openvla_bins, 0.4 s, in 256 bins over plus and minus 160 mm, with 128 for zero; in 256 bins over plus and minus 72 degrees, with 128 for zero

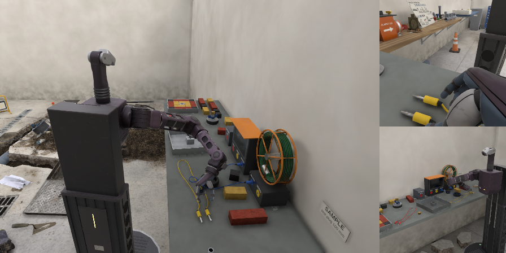R 70 322 1014, 13 96 -24, -97 7 -24, 28, tips 13 11 105, 12 67 106, 6 37 63, -9 34 55, -18 33 50. Base. Camera 776, 4 -90 -43

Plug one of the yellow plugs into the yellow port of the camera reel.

128 132 130 128 128 128 89 128 128 128 128 128 128 128 128 128 128 128 128 128 128 128 128 128 128
